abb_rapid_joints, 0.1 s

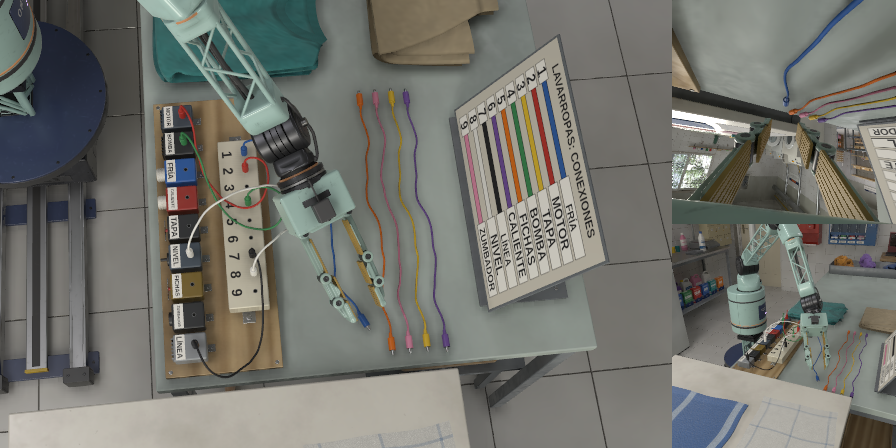R joints 39 54 94 -137 38 -24, 802 -814 71, 35 -83 -42, 92 39 0, 48. Torso joints 13. Base. Camera 644 -1233 1686, 7 33 -94, 99 -11 4
MoveAbsJ [39.2,53.9,93.7,-136.9,38.0,-23.9], vmax, fine, tool0;
g_MoveTo 48.3;
Set_torso [13.1];
Set_base [0.0,0.0,0.0];

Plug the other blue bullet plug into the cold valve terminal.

MoveAbsJ [39.4,54.0,94.0,-138.1,38.0,-23.0], vmax, fine, tool0;
Set_base [0.0,-0.1,0.0];
